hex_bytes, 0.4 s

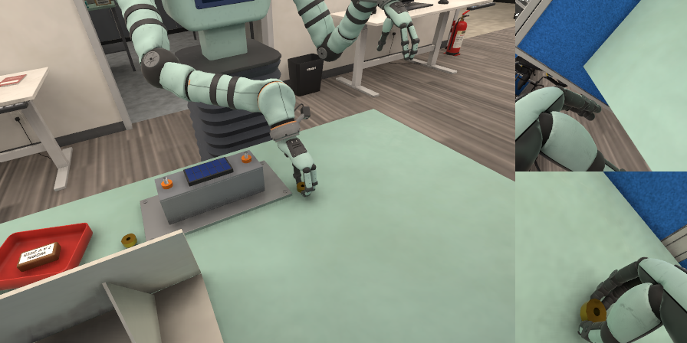R 65 430 506, 0 100 1, 40 1 -92, 23, tips 13 22 104, 18 57 105, 3 58 105. L 337 239 800, 0 100 0, -40 0 92, 81, tips 13 10 103, 18 -89 104, 3 -90 105. Base. Camera 1293, -5 60 80, 100 9 0

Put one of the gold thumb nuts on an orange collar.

7EC7EC6F28047FB756EA38088018037F680380F8007F2809800800800800800800000800800800800800800800800800800800800
